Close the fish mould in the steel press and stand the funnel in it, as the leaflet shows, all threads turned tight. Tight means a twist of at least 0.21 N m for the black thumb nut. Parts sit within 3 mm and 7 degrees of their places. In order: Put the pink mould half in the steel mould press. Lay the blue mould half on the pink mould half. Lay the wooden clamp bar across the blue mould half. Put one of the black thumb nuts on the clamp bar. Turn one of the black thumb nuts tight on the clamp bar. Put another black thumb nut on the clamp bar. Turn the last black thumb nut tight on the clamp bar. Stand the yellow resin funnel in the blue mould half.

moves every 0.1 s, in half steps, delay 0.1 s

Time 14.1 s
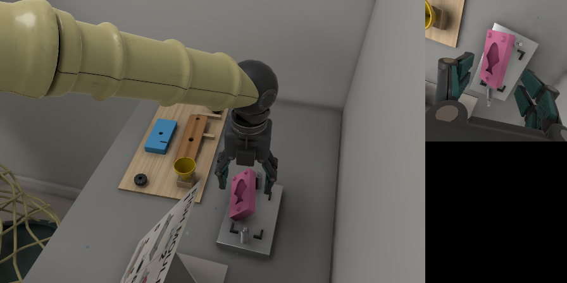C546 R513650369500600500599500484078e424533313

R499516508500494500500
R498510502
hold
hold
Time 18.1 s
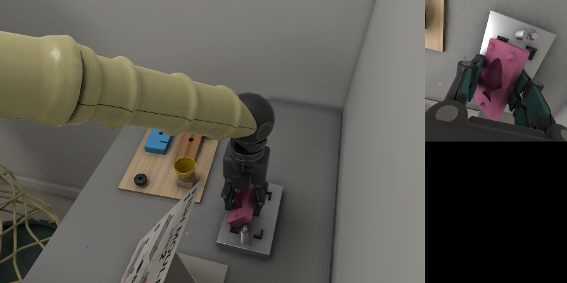C546 R513664366500600500596500472048e427540314

R500498502500502500500
R500498502
hold
R500500500
R500502500
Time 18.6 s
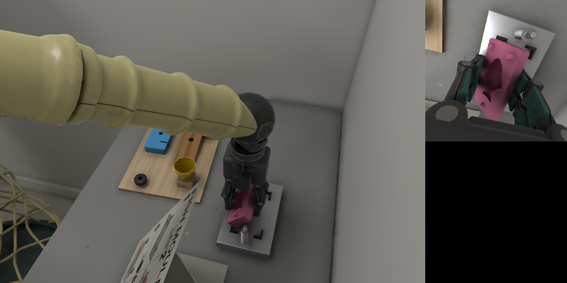C546 R513664365500600500596500471048e427539314

R502504498
R502504498
R500504500e501498506
hold
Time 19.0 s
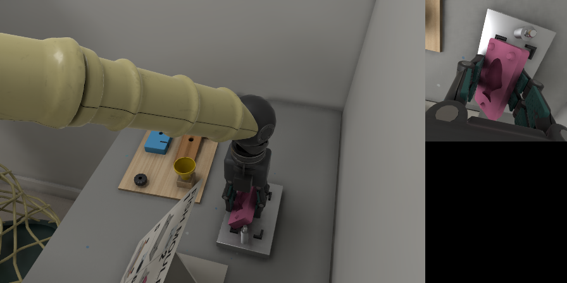C546 R514665365500600500596500471048e428540314

R498500502500500500510
R500500502500500500507
hold
hold
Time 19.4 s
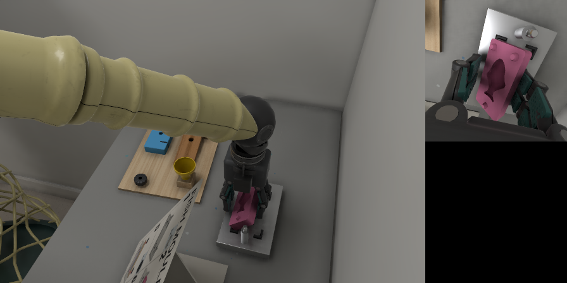C546 R514665365500600500596500471057e428540315

R498500502500500500506
R500502500
R502502498500500500507
R505504495
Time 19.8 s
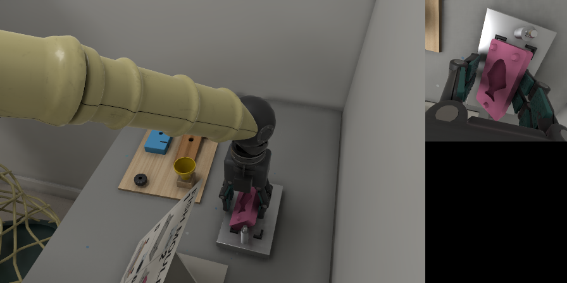C546 R514665365500600500596500471062e428540315

R507504493
R507504493
R507502495
R507502495
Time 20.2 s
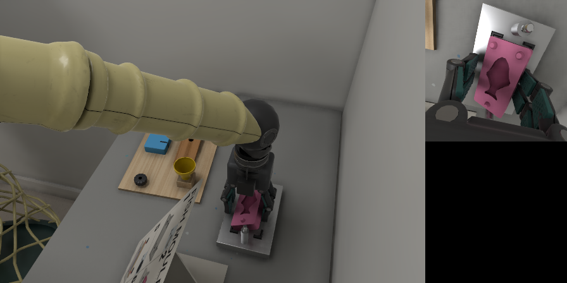C546 R515666364500600500596500471066e429541314

R505504495
R505504497
R505502497
hold
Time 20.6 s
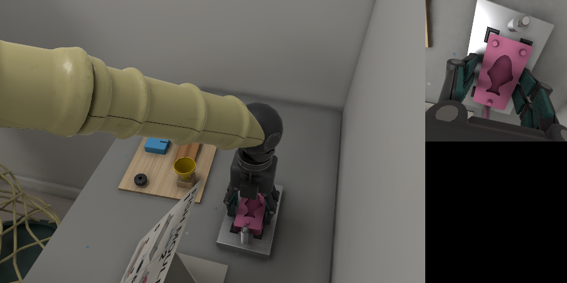C546 R517667363500600500596500471066e429543314

hold
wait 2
R498500502
R495500503
R493498503
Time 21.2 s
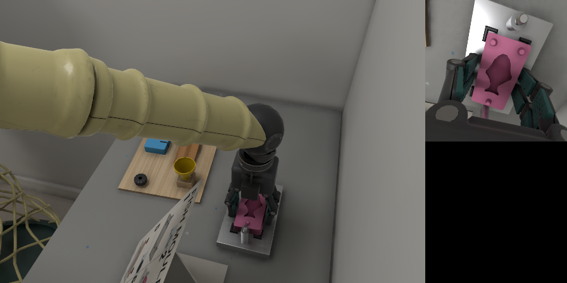C546 R517667362500600500596500471066e429543314

R494498501
R496500501
R496500501
R498500502
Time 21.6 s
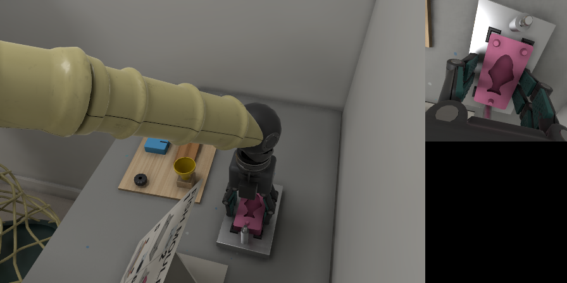C546 R516667363500600500596500471066e429542314

hold
hold
R500500500500500500506
hold
hold
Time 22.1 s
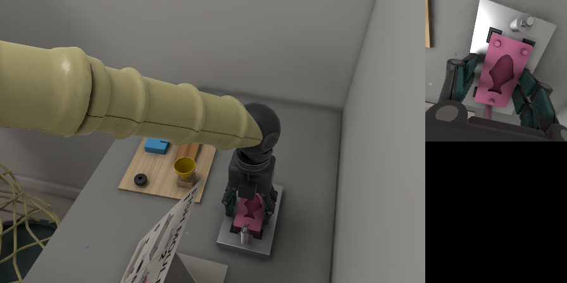C546 R516667363500600500596500471066e429542314

hold
hold
hold
R500484502
R500466502
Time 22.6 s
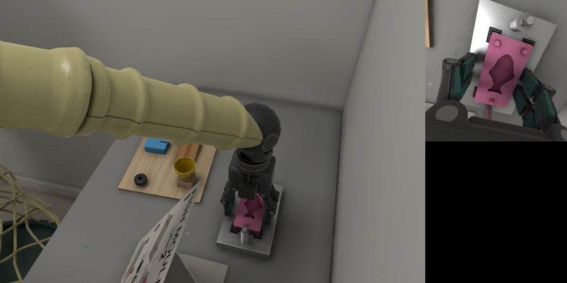C546 R516667363500600500596500471072e429542314

R498444502
R498430502500500500506e478464496
R495432507e480462500
R487446518e481466503
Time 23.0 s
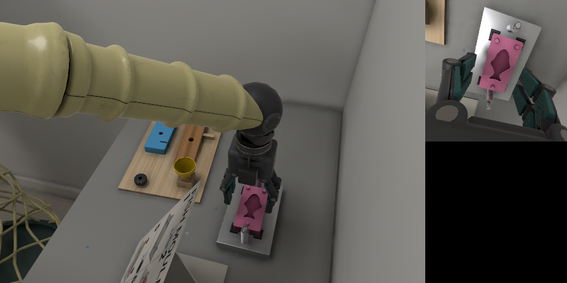C546 R515655363500600500596500471076e425537312

R468464539500498500500e484466511
R450480560e486464522
R434494581500498500500e490464535
R424504594500498502500e492464545
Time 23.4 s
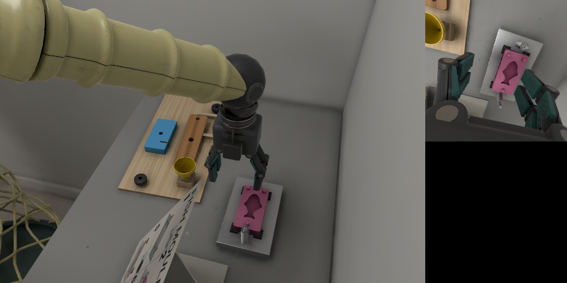C546 R507648373501600500596499472078e422529315

R417510599500496502500e493468552
R417510599e492470553
R417510601500498500500e493472558
R418510601502496500500e494474564
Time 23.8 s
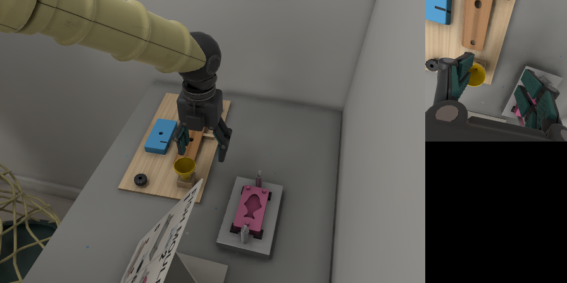C546 R489650394500600500596499474078e420521326

R421512597e494476566
R422514591502498502500e496482566
R430514583
R442516571500498500500
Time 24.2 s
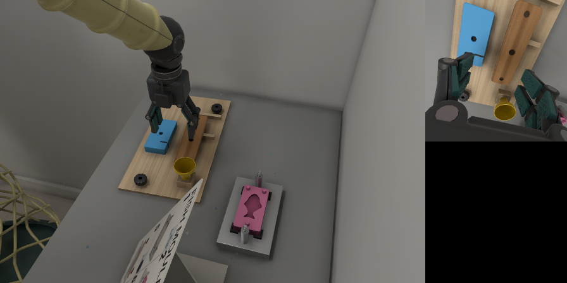C546 R473653415500600500597500476078e418516341

R456522553
R468526539502498500500
R482524521
R492518509
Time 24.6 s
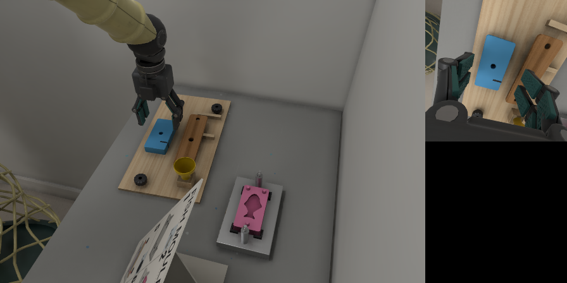C546 R464658425501600500597499477078e418515352

hold
R500502502
R500500500
hold
R500502500
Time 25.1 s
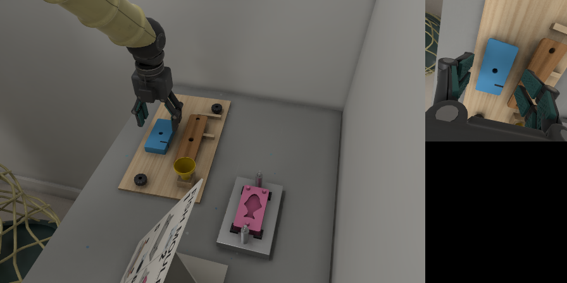C546 R463660426500600500597500477078e419516354

R500514502e504504511
R500526502500502502500e509512518
R500538502
R500544500
